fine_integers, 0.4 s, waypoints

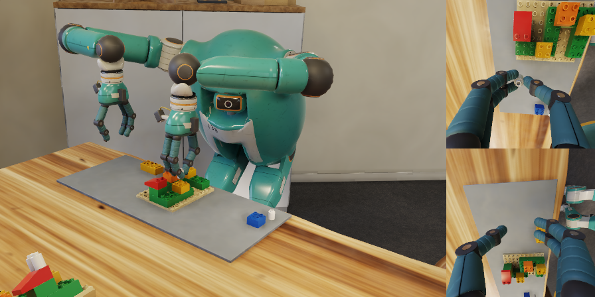R 483 -167 124, 0 0 -100, -98 17 0, 45, tips 0 -31 145, 12 30 147, -12 30 146. L 595 124 119, 6 -1 -100, -98 19 -6, 6, tips 0 12 145, 12 -11 147, -12 -11 147. Base. Camera 1433 666 552, -83 -43 -36, -47 88 3
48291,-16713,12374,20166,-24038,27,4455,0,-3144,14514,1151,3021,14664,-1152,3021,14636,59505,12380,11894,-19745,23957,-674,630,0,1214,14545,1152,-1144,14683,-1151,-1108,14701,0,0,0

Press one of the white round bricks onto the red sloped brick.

48297,-16697,12371,20171,-24043,24,4446,0,-3162,14514,1152,3038,14660,-1151,3038,14632,57652,6058,11161,-19848,23869,-672,0,0,707,14406,1152,-923,14598,-1151,-643,14515,2,0,0
